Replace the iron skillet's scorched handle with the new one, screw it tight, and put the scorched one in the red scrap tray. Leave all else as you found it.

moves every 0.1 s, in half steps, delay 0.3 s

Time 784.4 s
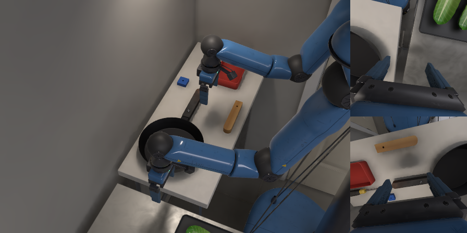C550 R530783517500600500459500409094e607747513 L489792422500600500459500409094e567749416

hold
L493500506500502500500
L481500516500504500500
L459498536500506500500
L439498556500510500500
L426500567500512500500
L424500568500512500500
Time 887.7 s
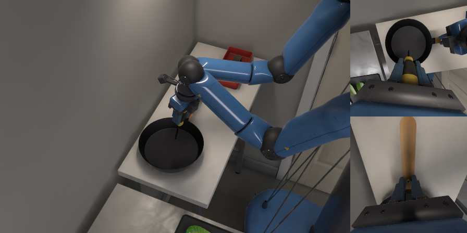C550 R512803514501600500600499498018e591747512 L503763471486599509570503572030e572741428

R502500501499382502500
R502500501499382502500
R500500500500406500488
R501500498500452500500
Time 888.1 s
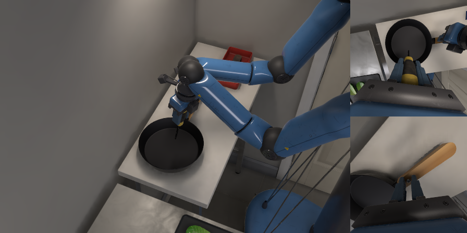C550 R512803514500600501564499577018e591747512 L503763471486599509570503572030e572741428

hold
R500498500500498500500
hold
hold
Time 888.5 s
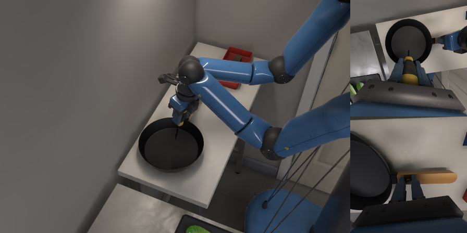C550 R512803514500600500525500597018e592747512 L503763471486599509570503572030e572741428

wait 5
R500496500
hold
hold
R500496500500550500500
R500494500500600500500
R499494502500616500500
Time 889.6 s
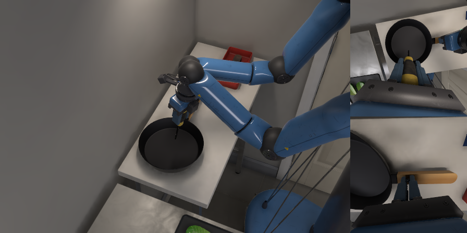C550 R512803514500600500525500597010e592747512 L503763471486599509570503572030e572741428

R499494502500618500500
R502494501502618501500
R502494501503618499500
R504494501501618498500
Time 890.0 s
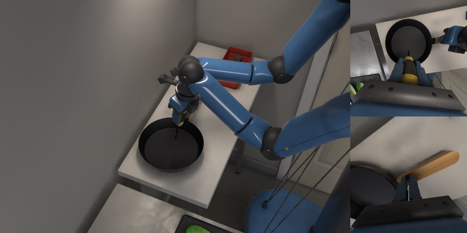C550 R511803514500600500582500558010e591747512 L503763471486599509570503572030e572741428

R504494501500618500500
R504494501502618501500
R502494501501618498500
R502494501500618500500
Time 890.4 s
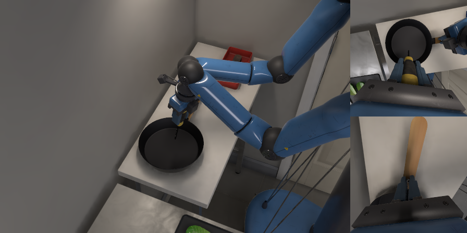C550 R511803514501600500596499472010e591747512 L503763471486599509570503572030e572741428

R502494501500618500500
R502494501500616500500
R503494499501616498500
R503494499501618498500
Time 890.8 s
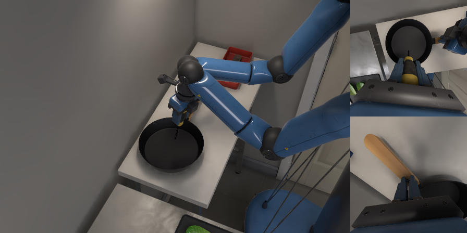C550 R511803514501600500538499407010e591747512 L503763471486599509570503572030e572741428

R503496499502618501500
R503496499502618501500
R503496499500618500500
R501496498500618500500
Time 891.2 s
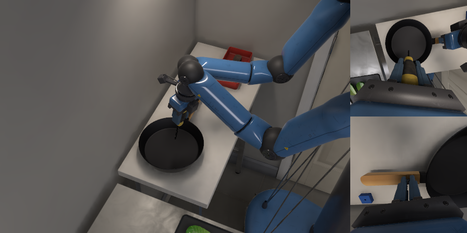C550 R511803514501600499451500413010e591747512 L503763471486599509570503572030e572741428

R501496498500618500500
R501496498500616500500
R501496498500616500500
R501496498500618500500
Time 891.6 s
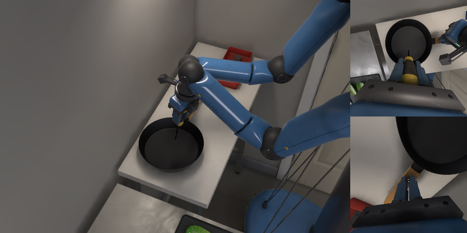C550 R512803514501600500401501484010e591747512 L503763471486599509570503572030e573741428

R498496499500618500500
R498496499502618501500
R498496499502610501515
R501496498499568502508
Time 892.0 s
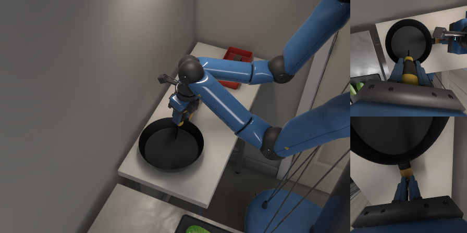C550 R512803514501600499425501566010e591747512 L503763471486599509570503572030e573741428

R501496498499524502500
hold
hold
hold
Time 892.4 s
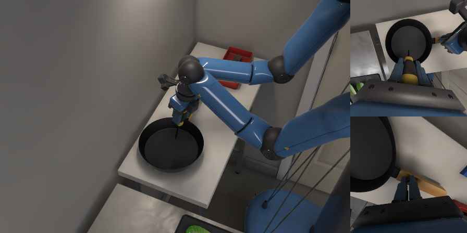C550 R512803514500600500480500598010e592747512 L503763471486599509570503572030e573741428

R502500501500492500500
R501500503500450500500
R500500500500406500500
R500500500500386500500
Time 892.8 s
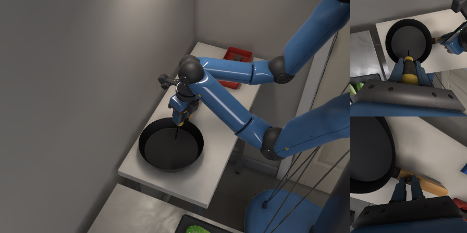C550 R512802514500600500479500598018e592747512 L503763471486599509570503572030e573741428

R500498500500382500500
R501498498500382500500
R501500498500382500500
R502500501500382500500
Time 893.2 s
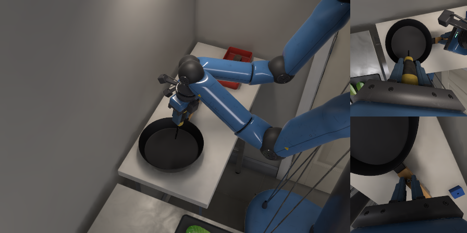C550 R511802514500600500421500562018e591747512 L503763471486599509570503572030e572741428

R502498501500384500500
R502500501500382500500
R500500500500382500500
R500498500498382499500
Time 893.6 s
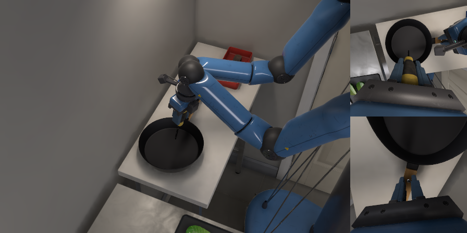C550 R512802514500600500403500477018e591747512 L503763471486599509570503572030e573741428

R500498500498382499500
R500500500500382500500
R502500501500382500500
R502498501500384500500
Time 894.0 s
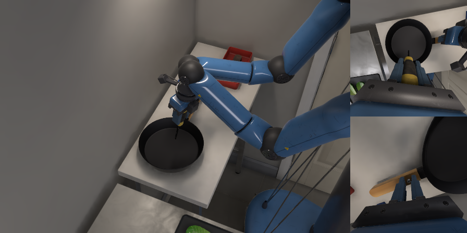C550 R512802514501600499458499409018e591747512 L503763471486599509570503572030e572741428

R500498500500384500500
R501500498500382500500
R501500498499382502500
R502500501499382502500
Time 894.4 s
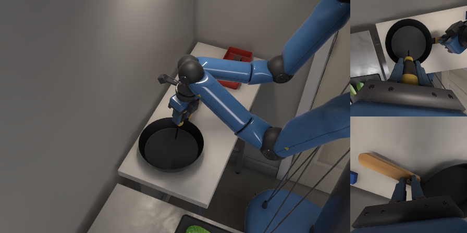C550 R512802514501600500544499410018e591747512 L503763471486599509570503572030e572741428

R502498501500382500500
R500498500500382500500
R498500499500382500500
R500500500500382500500
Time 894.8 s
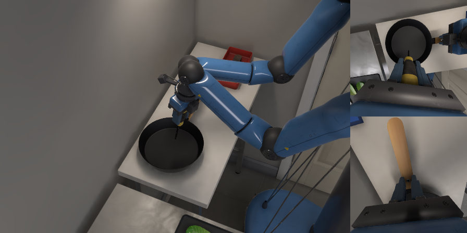C550 R512802514501600500598499478018e591747512 L503763471486599509570503572030e572741428

R500498500500382500500
R500500500500384500500
R500500500500392500489
R502498501500432500500
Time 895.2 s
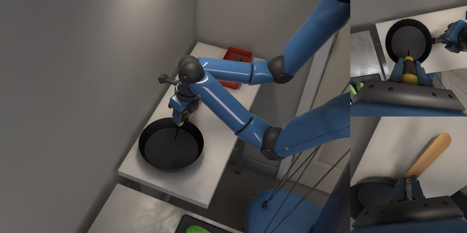C550 R512802514501600501578499563018e591747512 L503763471486599509570503572030e572741428

R502498501499476502500
hold
R500500500500500500500
hold
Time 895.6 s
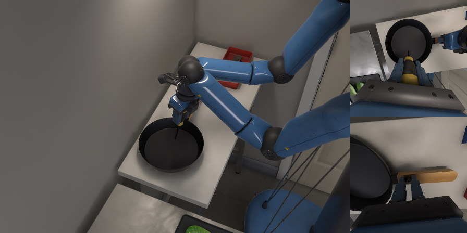C550 R512802514500600501525499597018e592747512 L503763471486599509570503572030e572741428

hold
R500500500500500500496
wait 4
R500502500
hold
hold
R500502500500550500500
R500504500500600500500
R500504500500616500500
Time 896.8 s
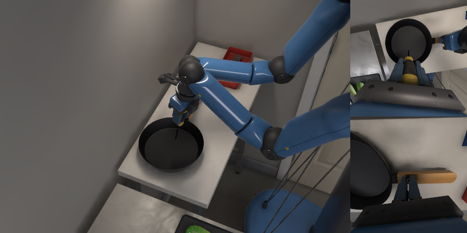C550 R512802514500600501525499597009e591747512 L503763471486599509570503572030e572741428

R500504500500618500500
R502504501500620500500
R502504501500620500500
R502504501501620498500
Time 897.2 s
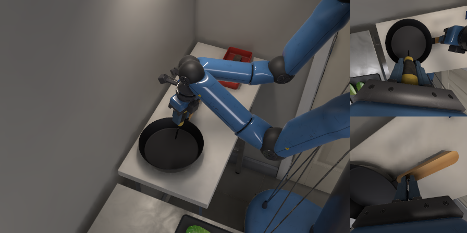C550 R512802514500600501581500558009e591747512 L503763471486599509570503572030e573741428

R502504501501618498500
R502504501500618500500
R502504501500620500500
R504504501500620500500
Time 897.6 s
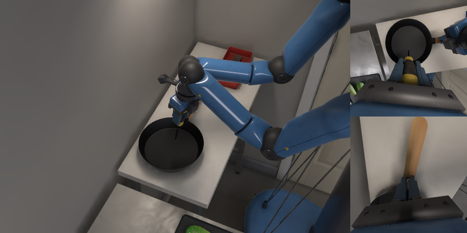C550 R511802514501600501596499473009e591747512 L503763471486599509570503572030e572741428

R504504500499618497500
R504504500499618497500
R504504500501620498500
R504504500500620500500
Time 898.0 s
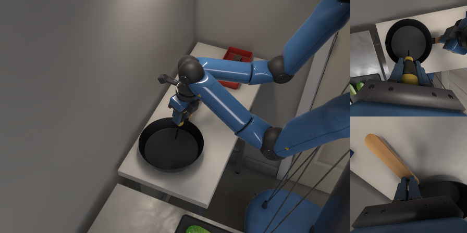C550 R511802514500600500539500408009e591747512 L503763471486599509570503572030e572741428

R504504500500618500500
R503504499500620500500
R503504497499620497500
R503504497498618499500
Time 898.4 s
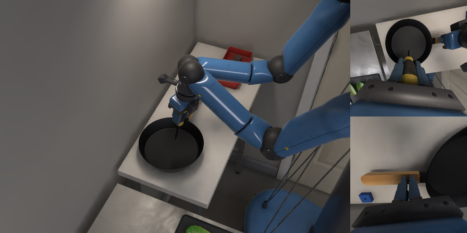C550 R511802514500600500452500412009e591747512 L503763471486599509570503572030e572741428

R503504497500618500500
R503504497501618498500
R503504497498618499500
R501504498500620500500
